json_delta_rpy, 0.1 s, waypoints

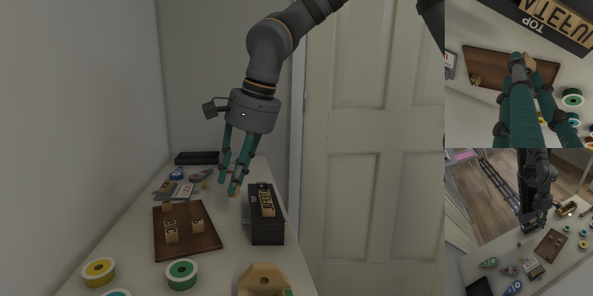R 575 -201 108, 30 -10 -95, -93 17 -31, 30. Base. Camera 459 311 320, 24 -94 -25, -97 -24 -4

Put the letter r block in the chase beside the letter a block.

{"arm": {"position": {"x": -15.8, "y": -19.4, "z": 5.0}, "rotation": {"roll": -0.3, "pitch": -0.1, "yaw": -17.4}, "grip": 0.20}}
